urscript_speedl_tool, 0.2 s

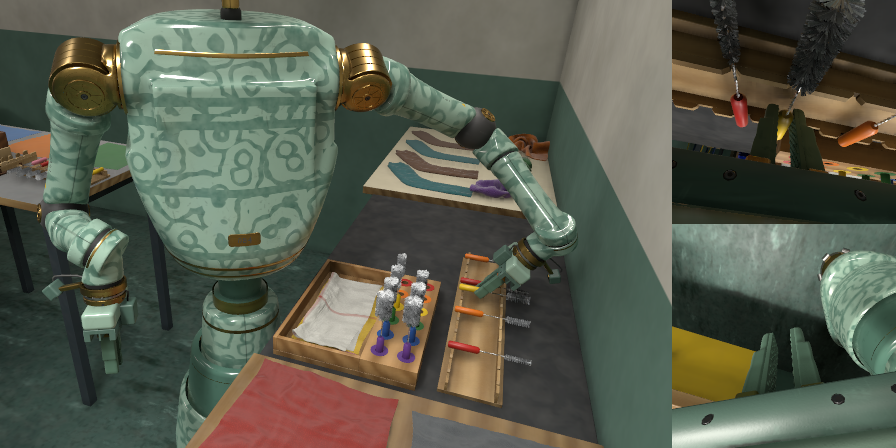R -352 600 671, 2 99 -13, -18 13 97, 15. L 360 610 962, -56 81 19, -32 1 -95, 13. Base. Camera 646, 2 43 90, 100 -5 0

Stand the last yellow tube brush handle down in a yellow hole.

speedl(in_tool([0.000, 0.000, 0.000, 0.00, 0.00, 0.00]), a=5) # right
rq_move(220) # right
speedl(in_tool([-0.041, 0.000, -0.058, 0.00, 0.00, 0.00]), a=5) # left
rq_move(234) # left
set_base([0.000, 0.000, 0.00])
